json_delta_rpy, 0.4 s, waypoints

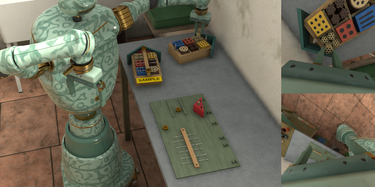R 440 -261 456, -1 0 -100, -96 -26 1, 110. L 145 762 103, 0 0 -100, -92 -39 0, 24. Base. Camera 1196 -760 1262, -53 52 -67, 71 70 -2

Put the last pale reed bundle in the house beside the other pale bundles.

{"right": {"position": {"x": -0.2, "y": -0.4, "z": 0.2}}, "left": {"position": {"x": -0.4, "y": 0.6, "z": -9.6}, "rotation": {"roll": 0.2, "pitch": 0.3, "yaw": 0.3}, "grip": 0.18}, "base": {"forward": -0.2, "left": 0.1, "turn_left": 0.0}}
